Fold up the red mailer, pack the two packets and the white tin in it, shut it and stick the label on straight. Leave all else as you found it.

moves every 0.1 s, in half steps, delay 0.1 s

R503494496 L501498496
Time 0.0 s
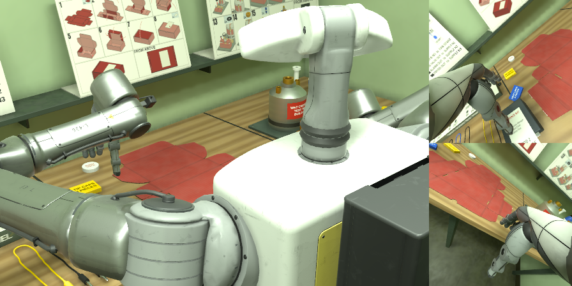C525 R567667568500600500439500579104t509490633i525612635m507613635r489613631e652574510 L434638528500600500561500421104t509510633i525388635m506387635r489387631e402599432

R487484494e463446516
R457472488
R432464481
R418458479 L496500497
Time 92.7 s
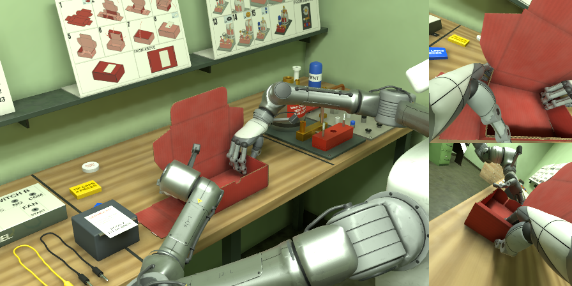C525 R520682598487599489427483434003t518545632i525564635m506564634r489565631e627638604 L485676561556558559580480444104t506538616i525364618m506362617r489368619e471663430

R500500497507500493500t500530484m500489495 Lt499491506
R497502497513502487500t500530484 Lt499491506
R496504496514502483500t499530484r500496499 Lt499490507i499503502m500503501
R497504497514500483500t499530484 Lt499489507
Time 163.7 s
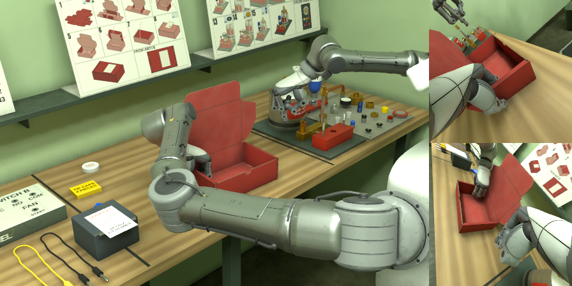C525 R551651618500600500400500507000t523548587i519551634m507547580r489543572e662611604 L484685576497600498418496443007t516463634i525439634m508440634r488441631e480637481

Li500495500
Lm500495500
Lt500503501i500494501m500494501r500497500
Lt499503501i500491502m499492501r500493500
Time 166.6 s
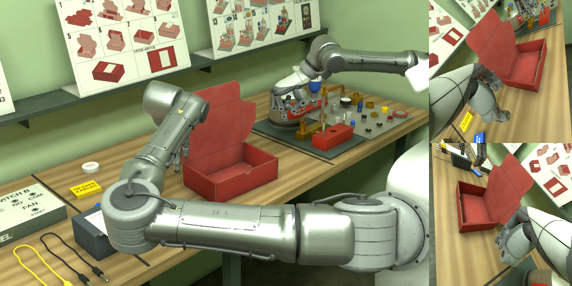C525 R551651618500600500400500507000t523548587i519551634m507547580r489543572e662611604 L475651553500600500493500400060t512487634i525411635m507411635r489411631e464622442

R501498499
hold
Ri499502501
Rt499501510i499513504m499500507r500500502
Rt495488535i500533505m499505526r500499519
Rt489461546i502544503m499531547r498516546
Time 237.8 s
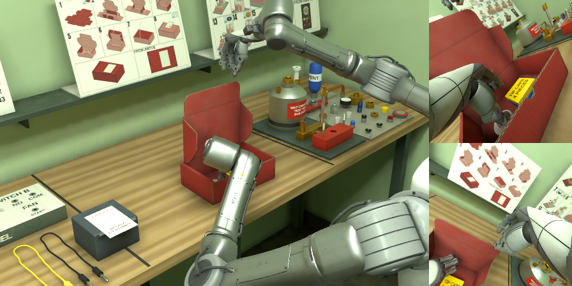C525 R509610612484598510441482579010t517541634i525580635m506555635r489556631e612612586 L501678590496591542508542410065t512489633i525408636m506408635r488407632e498680467

R478502498t501503500
Rt501503500 Lt499508499
Rt500502499i500498500r500507500 Lt499507500
Rt500499500i500500501r500502500
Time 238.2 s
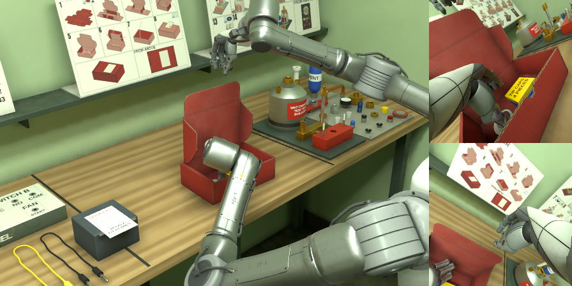C525 R505610612488598516441480578007t518545634i525580635m506555635r489556631e605608580 L501678590496591542508542410066t512489632i525408636m506408635r488407632e498681467

Rt500501500i500497500r500498500
Ri500495500
R503502500i500494499
Ri500495500
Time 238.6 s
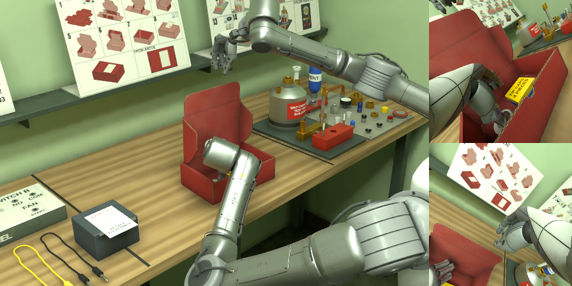C525 R505610612488598516441480578004t518545634i525576635m506555635r489555631e605608580 L501678590496591542508542410065t512489632i525408636m506408635r488407632e498681467

Ri500495500
Rt500501500i500496500
Ri500495500
Ri500495500
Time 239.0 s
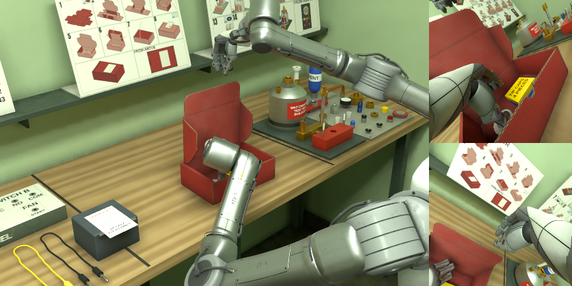C525 R505610612488598516441480578001t518545634i525570635m506555635r489555631e605608580 L501678590496591542508542410065t512489632i525408636m506408635r488407632e498681467

Ri500495500
Ri500495500
Ri500495500
Ri500495500
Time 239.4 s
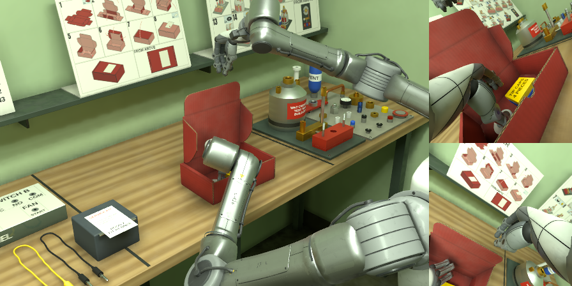C525 R505610612488598516441480578000t518545634i525563636m506555635r489555631e605608580 L501678590496591542508542410065t512489632i525408636m506408635r488407632e498681467

Ri500495500
Ri500495500
R502512494502498501500t500505499i500498499 Lt499506501
R504530485502494501500t501513496i499494497m500497499e513524513
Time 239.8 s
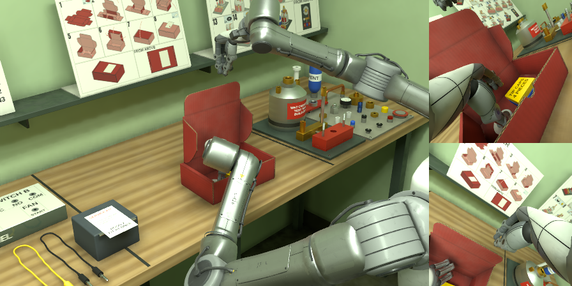C525 R505611612488598516441479578000t518545635i525558636m506555635r489555631e605608580 L501678590496591542508542410065t512489632i525408636m506408635r488407632e498681467

R505538484500494500500t502521491i498490495m500494497e513526513
R507532488t501510496i499494498m500497499e508520509 Lt499507500
R509522489t500502500i499498500m500499500e509516508
R512516489t500500499i499498500r500496500e508514506
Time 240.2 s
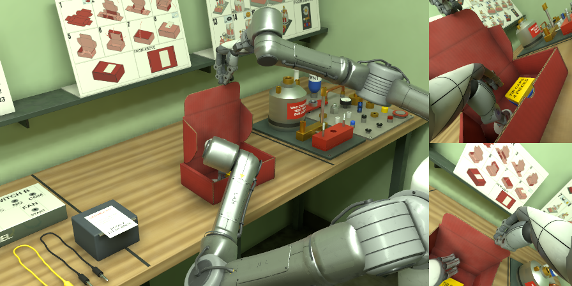C525 R506617609486598517439478576000t518550633i526559636m506555635r489555631e608613583 L501678590496591542508542410064t512488632i525408636m506408635r488407632e498680467

R513520487500500500500t502508496i498493497m500497498r499500500e509520508 Lt499506500
R514522483503500503500t501515494i497488495m500495498r500501500e512526510
R519526480506500505500t502519493i497487495m500494498 Lt499506500
R520532475508500506500t502518493
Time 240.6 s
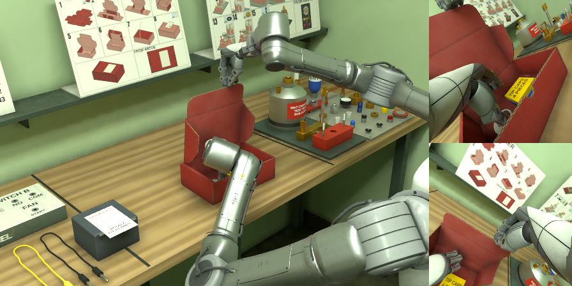C525 R509618605484597520440475576000t519550633i525559636m506555635r489555631e611615585 L501678589496591542508542410064t512488632i525408636m506408635r488407632e499680466

R520540475509500505500t502518492r500496500
R520550475511500506500t502518492
R518560478509500508500t502518492m499494498
R514566486509500508500t502517492i498488495r500497498
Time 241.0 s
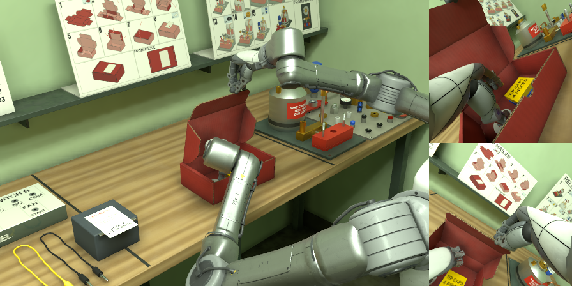C525 R514622599477593529442464572000t518550633i524559636m507554634r489552632e616622589 L501678589496591542508542410064t513488632i525408636m506408635r488407632e499681466

R509562492511500509500t501514494i499490496m500495498
R508554494514502511500t501509497i499492497m500497499r500499500 Lt499505501
R504552498516502513500t500504498i499496498m500498499r500502501e520548504
R498550506516500513500t500504498r500501501e519542502 Lt499504501
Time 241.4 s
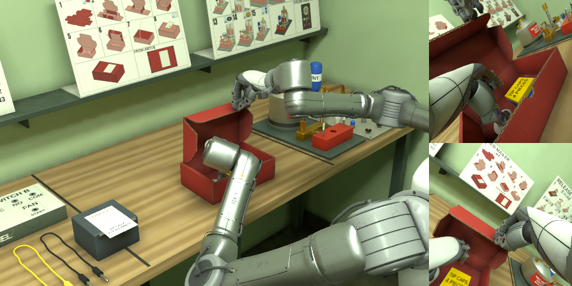C525 R515633597470588538445452569000t518549634i525558636m506554635r489550631e621633590 L501678590496591542508542410064t513487632i525408636m506408635r488407632e498680467

R489548514516498513500t500505498i499495498m500499500r500504500e517540501 Lt499505500
R484544520514500511500t500508498i499494498m500499500
R483538525512500510500t501509497m500498499 Lt499506500
R480532528511500509500t501510497i498493498 Lt499507501
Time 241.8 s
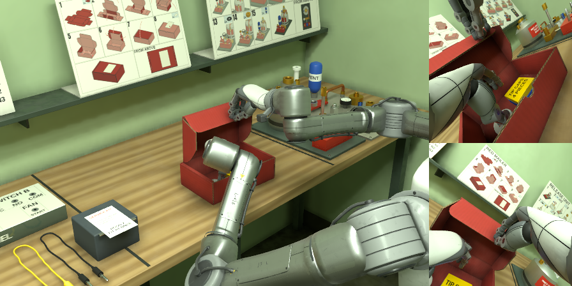C525 R512642600463580547450440563000t518549634i525559636m506554635r489553631e624641591 L501678590496591542508542410063t513487632i525408636m506408635r488407632e498681467

R479524529509500508500t501509496
R479520529506500505500t501509496i498492497
R492510509500500500500t501509497
R514496483494500495500t501513495i498490496m500496498r500499500
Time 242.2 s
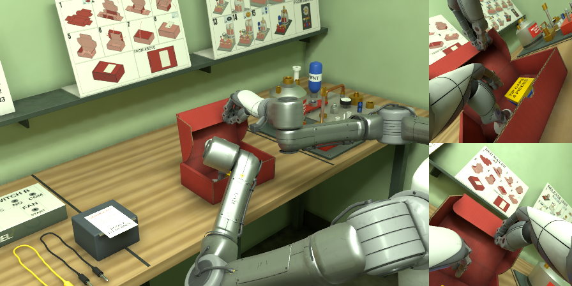C525 R508647606460576551453435559000t518549633i525559636m506554635r489554631e624645589 L501678590496591542508542410063t513487633i525408636m506408635r488407632e498681467

R526478467489500491500t501510496i499493497m500497499r500499500e505480507 Lt499508501
R528466469484500487500t500500499i500498499m500501500r500501500e499466507 Lt499507501i500501500m500501500r500501500
R523456475481500485500e489458504 L505492494t498511500i500498499m500498500r500498500
R515450481478500482500e482452500 L509468489t498513500i500497500
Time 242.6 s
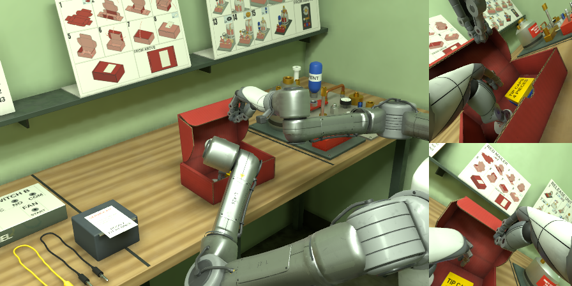C525 R513642600465583543448444565000t518548633i526559636m506554635r489554631e625642590 L501678589496591542508542409063t513487634i525408636m506408635r488407632e498680467

R514446483478500482500e480446499 L519440477
R516444480478500482500m500499500 L532424461t500499500i500499500
R514448480478500482500t500499500i499500500m500502501r500503501 L540430445t501495500
R507456482480500484500t498490501i500507500m500510501r500510501 L545446429
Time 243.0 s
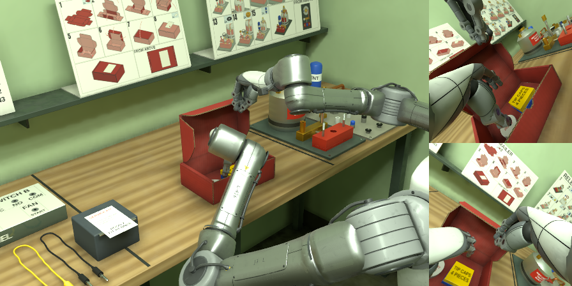C525 R517632595476593529442463572000t518548633i525559635m506554635r489555631e621631591 L506666583496591542508543410075t511497633i525405636m506406635r488405632e496678466

R488468493483500483500t497482501i501514501m500517502r500515500 L533460421497498500500
R464476507484500485500t497482501i500514500m500514500r500511499 L513468423496494499500
R446482518484502487500m500510500r500510500 L481472428494490498500
R440486523486502489500t499496500i499502499 L449474433491486498500
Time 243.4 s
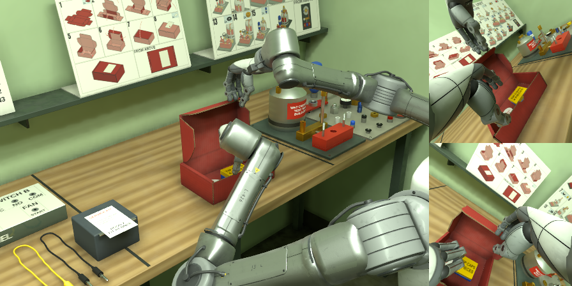C525 R512626595488598515438480576025t515530634i525573636m506570636r489569631e613622587 L510658567495591541511542410072t511494633i525405635m506406635r488405632e493677459

R437486526488500490500m500502500 L430474438491482498500
R437486526488500490500 L423474440491480498500
R455488520491500495500 L419476447490480500500
R482494509 L416474455491480498500
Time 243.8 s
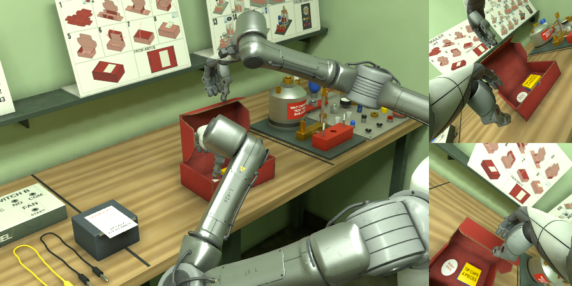C525 R499623599498600504437495578029t515528634i525573635m506573636r489574631e599612577 L494653554491593535524536410072t511493633i525405635m506406635r488405632e486672449

L414474463493482499500
L413476471493482499500
L434484480496486499500
L469492490
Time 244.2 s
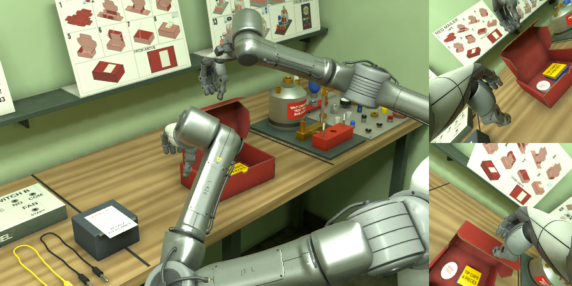C525 R498623600497600504437495578029t515528634i525573635m506573636r489574631e597611574 L475648546489595529537531412072t511493633i525405635m506406635r488405632e482665442

hold
hold
hold
hold
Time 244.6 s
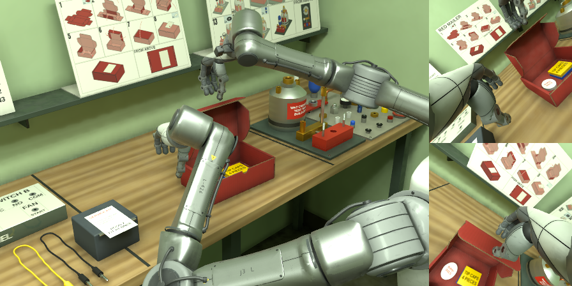C525 R497623600497600504437495578029t515528634i525573635m506573636r489574631e597611574 L473648545488595528538531413072t511493633i525405635m506406635r488405632e481663441

hold
R504496498 L506498499
R506496499
hold
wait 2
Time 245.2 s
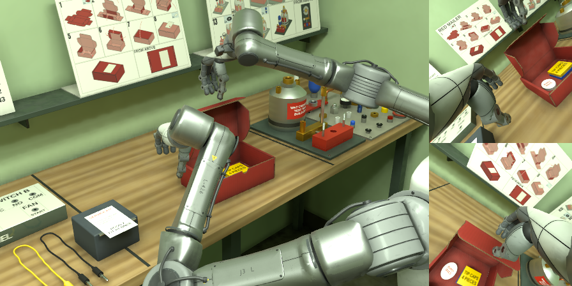C525 R498623600496600504437494578029t515528634i525573635m506573636r489574631e597611575 L473648545488595528538531413072t511493633i525405635m506406635r488405632e481663441

R504494498 L503492500
R504480498e495478496 L503478500e502486507
R503462500e495460496 L503462500e503470505
R504448498500500500500e494450495 L504450498e502456504
R504446498e494450492 L504446498e499450504
